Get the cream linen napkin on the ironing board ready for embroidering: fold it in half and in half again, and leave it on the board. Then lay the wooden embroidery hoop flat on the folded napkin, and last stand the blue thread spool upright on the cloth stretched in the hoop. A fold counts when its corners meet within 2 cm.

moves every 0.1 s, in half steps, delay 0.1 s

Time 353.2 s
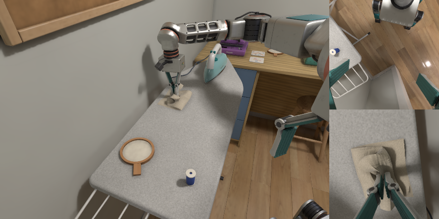C538 R506628450507600497409508541004e584560458 L552568287500600500537500407144e589514212

R551464472
R550488473
R530518483499500498500
R507538497
R489546506
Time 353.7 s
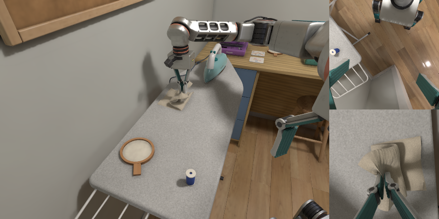C538 R515624445507600497409508541004e593566460 L552568287500600500537500407144e589514212

R483540508
R488524507
R495512504
hold
hold
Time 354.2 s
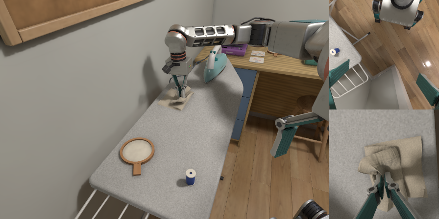C538 R512630447508600496409508541004e591566459 L552568287500600500537500407144e589514212

hold
R499480498
R500456497501502502500
R510426490503502503500
R526410482504502505500
R553414467502502506500
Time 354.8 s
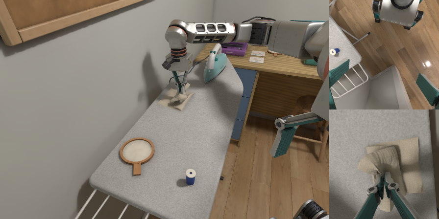C538 R513624446506600497410507542004e592565460 L552568287500600500537500407144e589514212

R577434456502502506500
R598468447502500506500
R606500443505500506500
R603536446505500506500
R592560449504500505500
